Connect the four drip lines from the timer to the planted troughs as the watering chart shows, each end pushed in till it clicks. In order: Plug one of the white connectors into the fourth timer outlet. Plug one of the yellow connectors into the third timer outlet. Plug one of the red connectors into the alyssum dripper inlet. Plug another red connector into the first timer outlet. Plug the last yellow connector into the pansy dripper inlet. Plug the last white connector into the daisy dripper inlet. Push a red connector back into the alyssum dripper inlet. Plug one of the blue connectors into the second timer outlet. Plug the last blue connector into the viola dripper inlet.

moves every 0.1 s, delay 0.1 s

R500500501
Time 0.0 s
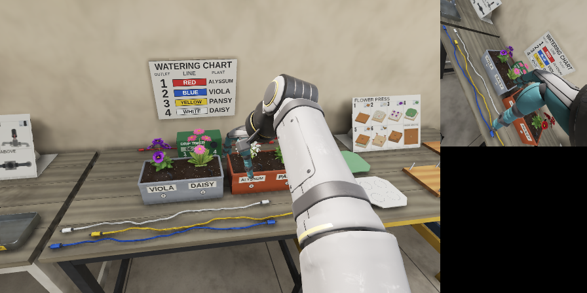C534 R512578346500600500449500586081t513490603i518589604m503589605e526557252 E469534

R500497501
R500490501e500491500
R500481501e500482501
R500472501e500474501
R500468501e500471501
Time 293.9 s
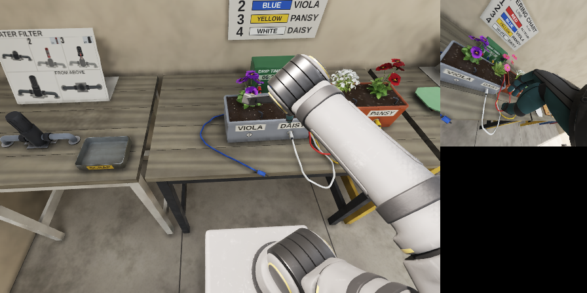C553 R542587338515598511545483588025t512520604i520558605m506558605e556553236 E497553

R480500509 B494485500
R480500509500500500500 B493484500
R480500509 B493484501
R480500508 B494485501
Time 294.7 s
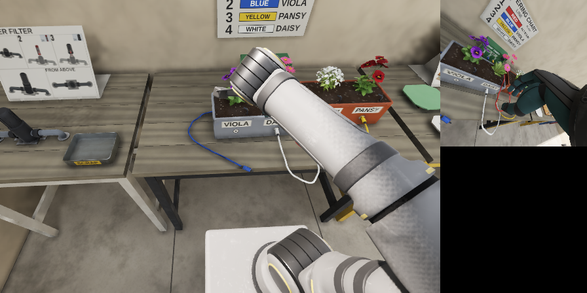C553 R529587343516598511545483587025t512520604i520558605m506558605e550549245 E497553

R484500507 B495488501
R486500507 B496490500
R487500506 B496491500
R489500505 B497493500
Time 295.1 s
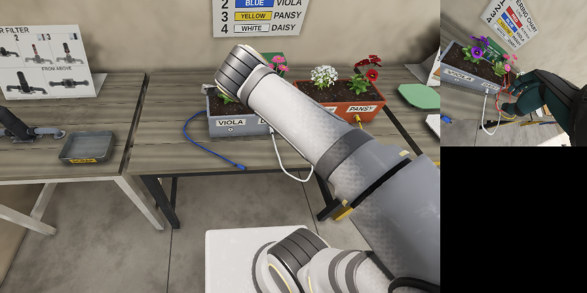C553 R525587345515598511545483587025t512520604i520558605m506558605e548548248 E497553

R492500504 B497494500
R494500503 B498496500
R496500503 B499497500
R498500502
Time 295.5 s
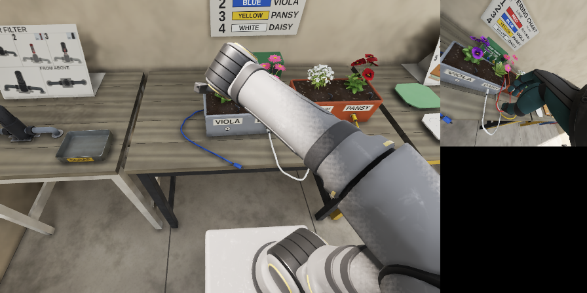C553 R522587346515598511545483588025t512520604i520558605m506558605e547547250 E497553

hold
hold
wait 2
R501502501
R501507501e500507500
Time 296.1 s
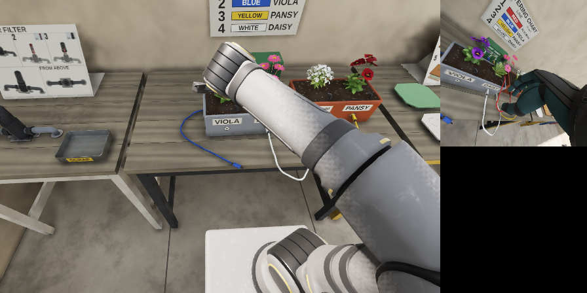C553 R521587346515598511545483588025t512520604i520558605m506558605e547547250 E497553

R501514501e500515500
R500522501e500523500
R500529501e500527500
R500534501e500528500
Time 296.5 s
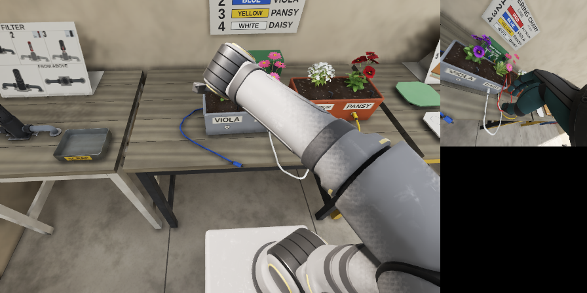C553 R521588346515598511545483588025t512520604i520558605m506558605e547548250 E497553

R501534501e500528500
R501530501e500528500
R501528501e500528500
R501527501e500528500
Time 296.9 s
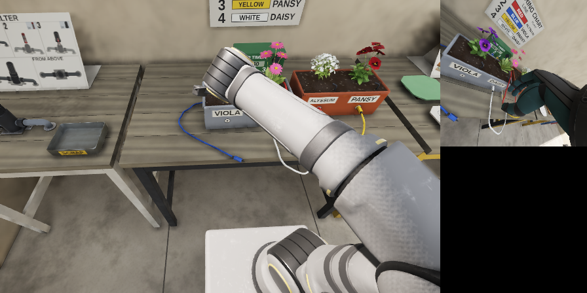C553 R521589346515598511545483588025t512520604i520558605m506558605e547547250 E497553

R501528500e500528500
R500528500e500528500
R500528501e500528500
R500527501e500528500
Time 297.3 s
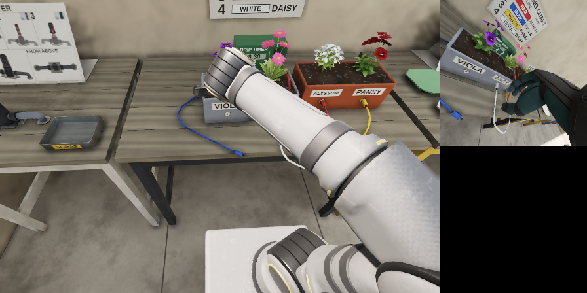C553 R521589346515598511545483587025t512520604i520558605m506558605e547548250 E497553

R501528501e500528500
R501527501e500528500
R501527501e500528500
R501526501e500528500
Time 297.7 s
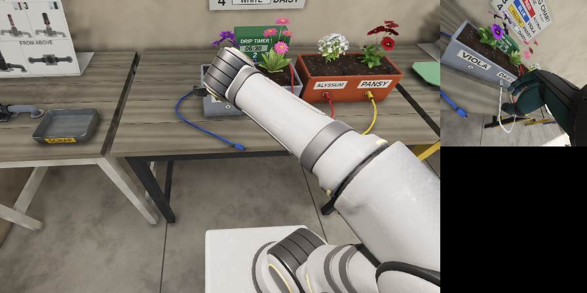C553 R521589346515598511545483588025t512520604i520558605m506558605e547548250 E497553

R501523501e500528500
R501516500e500523500
hold
hold
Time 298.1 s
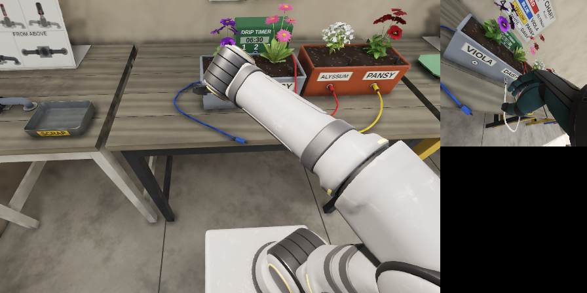C553 R522587346515598511545483588025t512520604i520558605m506558605e547548250 E497553

R500502501
R500501501
hold
hold
R499513502499500500500
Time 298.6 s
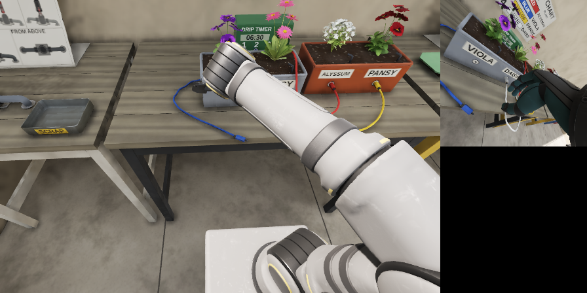C553 R521587346515598511545483588025t512520604i520558605m506558605e547547250 E497553

R496526504498500500500
R494543506497501500500
R491553507496501500500
R491559507495501500500
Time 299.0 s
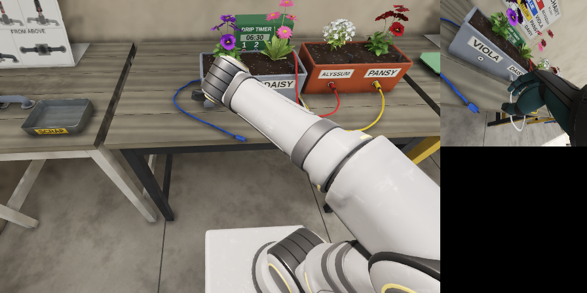C553 R520598347516598509546485588025t512520604i520558605m506558605e544546253 E497553

R491559507495500500500
R492554506
R494548505497500501500
R497539503
